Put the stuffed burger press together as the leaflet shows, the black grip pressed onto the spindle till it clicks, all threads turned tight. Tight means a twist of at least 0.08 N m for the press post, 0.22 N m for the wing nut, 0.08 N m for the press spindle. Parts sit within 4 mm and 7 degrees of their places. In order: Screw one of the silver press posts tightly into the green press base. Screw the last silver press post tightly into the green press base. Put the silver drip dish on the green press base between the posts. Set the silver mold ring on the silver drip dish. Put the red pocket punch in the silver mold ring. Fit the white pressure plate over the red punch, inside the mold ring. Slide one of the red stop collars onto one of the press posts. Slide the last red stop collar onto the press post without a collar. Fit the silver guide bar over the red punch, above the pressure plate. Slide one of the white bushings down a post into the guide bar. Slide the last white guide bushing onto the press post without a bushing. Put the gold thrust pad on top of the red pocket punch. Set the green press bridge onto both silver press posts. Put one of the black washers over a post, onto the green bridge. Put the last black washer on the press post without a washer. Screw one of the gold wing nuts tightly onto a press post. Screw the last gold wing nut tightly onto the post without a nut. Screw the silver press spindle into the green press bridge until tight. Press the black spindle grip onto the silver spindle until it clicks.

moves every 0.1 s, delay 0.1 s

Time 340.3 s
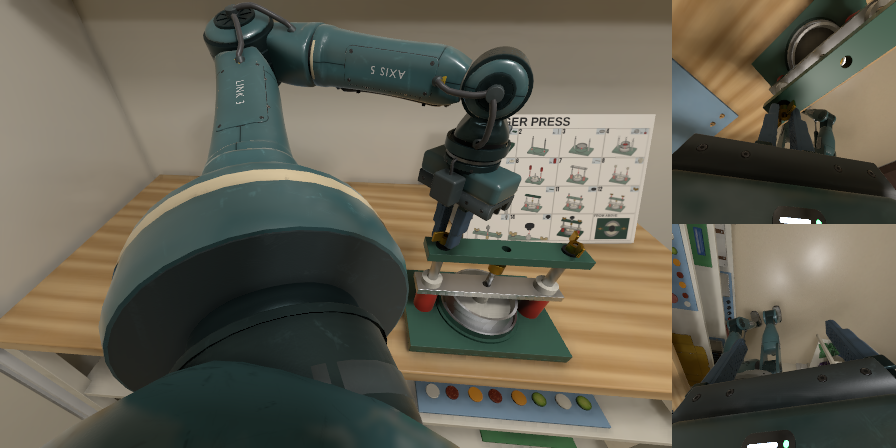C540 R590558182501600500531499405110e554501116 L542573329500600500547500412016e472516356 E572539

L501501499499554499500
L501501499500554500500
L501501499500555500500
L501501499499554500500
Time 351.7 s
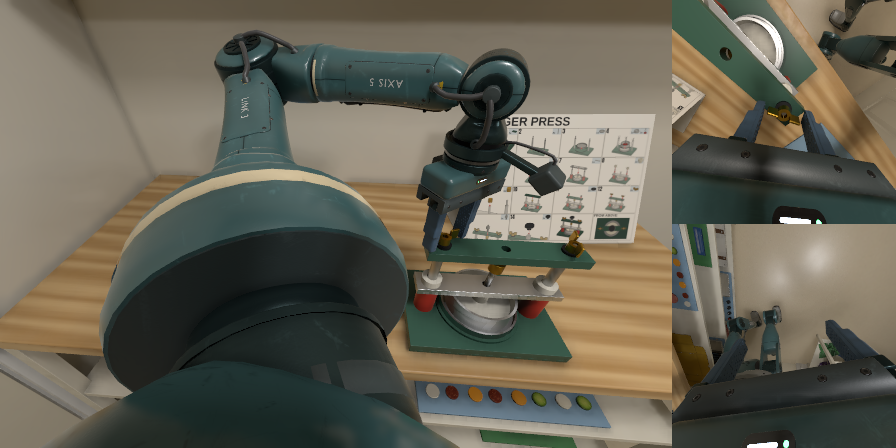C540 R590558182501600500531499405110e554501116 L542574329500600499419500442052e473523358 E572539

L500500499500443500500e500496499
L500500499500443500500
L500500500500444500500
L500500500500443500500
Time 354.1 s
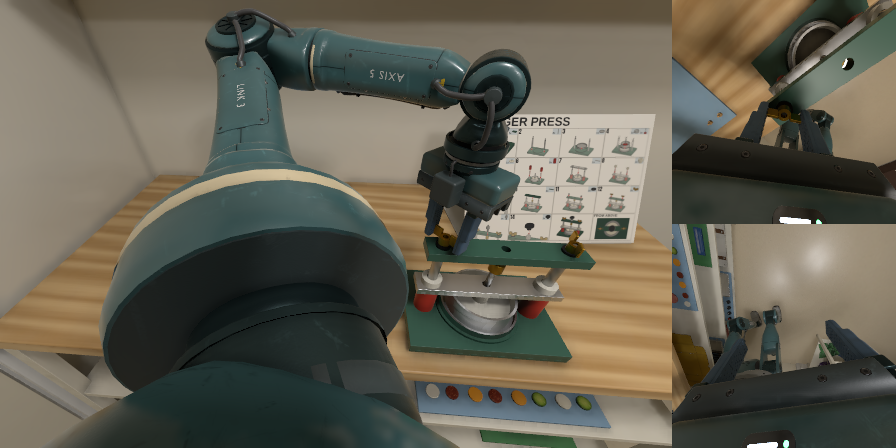C540 R590558182501600500531499405110e554501116 L542574329500600500548500412043e472518356 E572539

L500500500500557499500e501511503
L500500500500557500500
L500500500500556499500
L500500500500557499500e501509502
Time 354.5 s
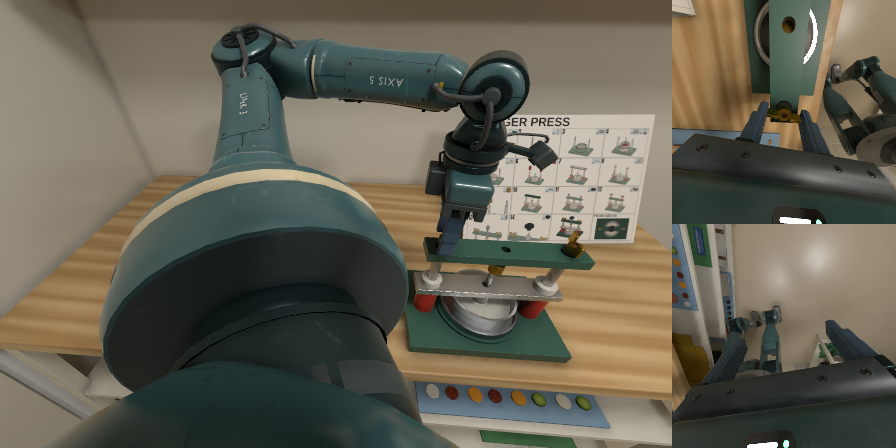C540 R590558182501600500531499405110e554501116 L542574329500600499465499406043e473521358 E572539

L500500499500558500500
L500500499500557499500
L500500499500557499500
L500500499500557499500
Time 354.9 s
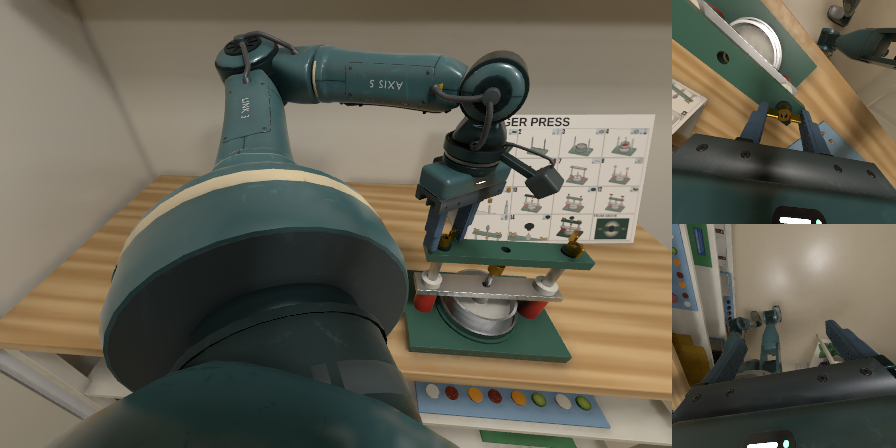C540 R590558182501600500531499405110e554501116 L542574329500600499406500466043e473524358 E572539

L500500499500557499500e502506501
L500500499500557499500
L500500499500557499500
L500500499500557499500
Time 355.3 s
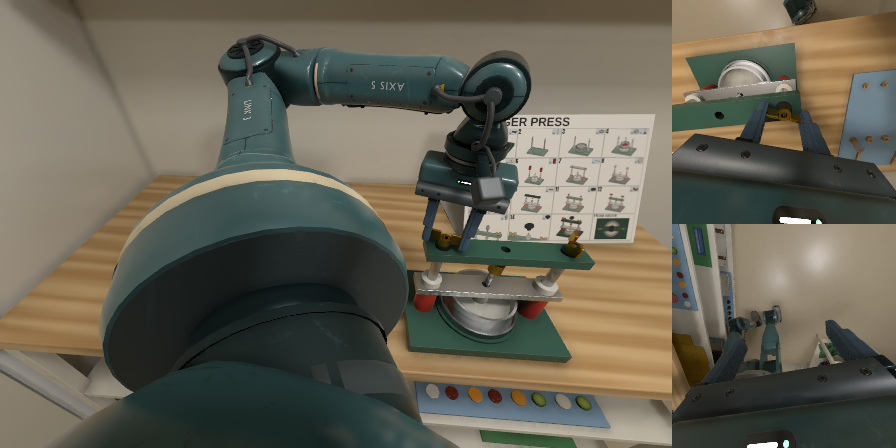C540 R590558182501600500531499405110e554501116 L542574329499600500413500550043e473525359 E572539

L500500499499557499500
L500500499499557500500
L499500499499557500500
L499500499499543500500e500508502
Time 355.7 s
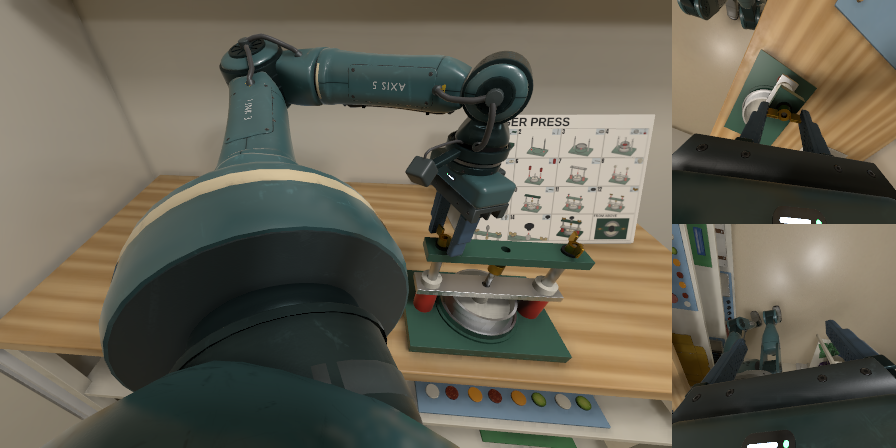C540 R590558182501600500531499405110e554501116 L543575329499600500483500599043e474525359 E572539

L499500499499520500500
hold
hold
L499500500499500500510
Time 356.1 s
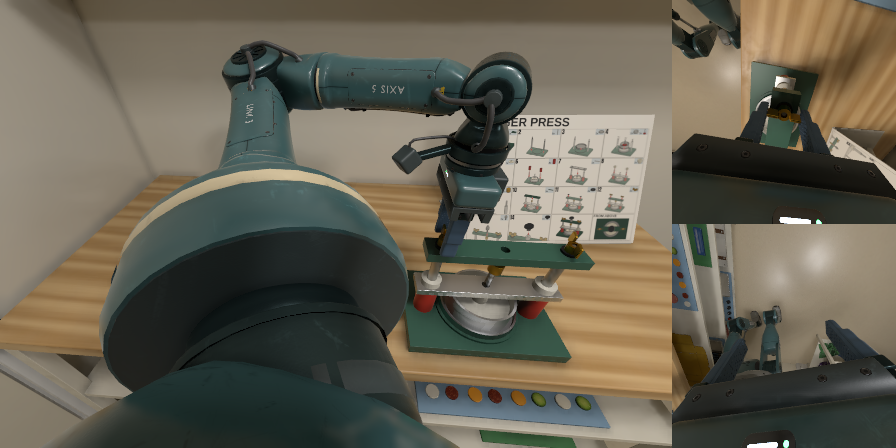C540 R590559182501600500531499405110e554501116 L543575329499600501512500599043e474526359 E572539

L499500499499500500509
hold
L501500500
L501500500500496500500
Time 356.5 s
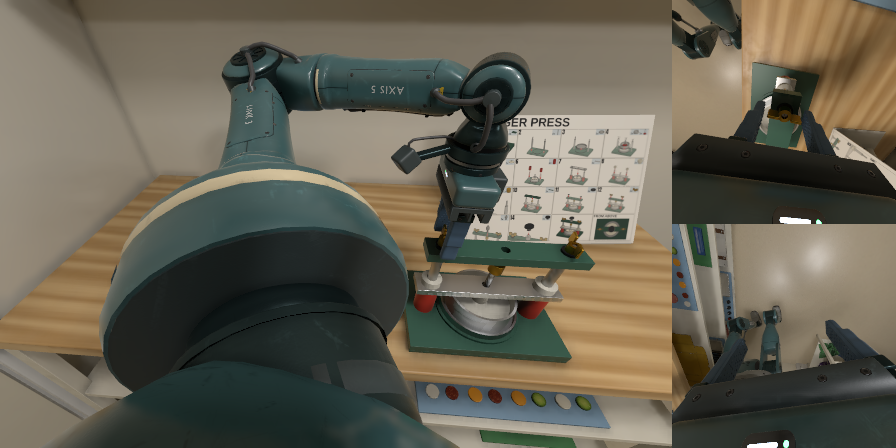C540 R590559182501600500531499405110e554501116 L542575329499600500512500599052e474527359 E572539

L500500500500476500500
L500500500500454500500
L500500500500444500500
L500500500500444500500
